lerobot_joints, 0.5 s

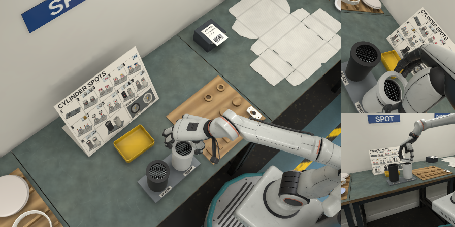R joints -22 -19 114 -15 56 -15, 487 198 197, 0 0 -100, 92 38 0, 83, tips 21 13 177, 34 117 178, 9 117 178, -14 60 80, -31 60 72. Torso joints 323. Base. Camera 214 678 1566, 26 -36 -89, -76 -65 4
{"j1.pos": -22.2, "j2.pos": -18.7, "j3.pos": 113.5, "j4.pos": -14.8, "j5.pos": 56.1, "j6.pos": -15.3, "grip.pos": 61, "thumb_x.pos": 21.4, "thumb_y.pos": 12.7, "thumb_z.pos": 176.8, "index_x.pos": 33.7, "index_y.pos": 117.5, "index_z.pos": 178.1, "middle_x.pos": 8.7, "middle_y.pos": 117.1, "middle_z.pos": 177.9, "ring_x.pos": -14.4, "ring_y.pos": 60.1, "ring_z.pos": 79.8, "little_x.pos": -31.3, "little_y.pos": 59.6, "little_z.pos": 72.0, "t1.pos": 323.4, "forward.pos": 0.0, "left.pos": 0.0, "turn_left.pos": 0.0}

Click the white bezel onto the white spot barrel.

{"j1.pos": -21.7, "j2.pos": -18.9, "j3.pos": 114.4, "j4.pos": -15.3, "j5.pos": 55.6, "j6.pos": -15.1, "grip.pos": 50, "thumb_x.pos": 23.4, "thumb_y.pos": 40.5, "thumb_z.pos": 174.0, "index_x.pos": 32.5, "index_y.pos": 102.3, "index_z.pos": 177.1, "middle_x.pos": 9.0, "middle_y.pos": 103.0, "middle_z.pos": 175.8, "ring_x.pos": -14.7, "ring_y.pos": 60.4, "ring_z.pos": 79.6, "little_x.pos": -30.7, "little_y.pos": 59.5, "little_z.pos": 71.8, "t1.pos": 323.4, "forward.pos": -0.1, "left.pos": 0.0, "turn_left.pos": 0.0}
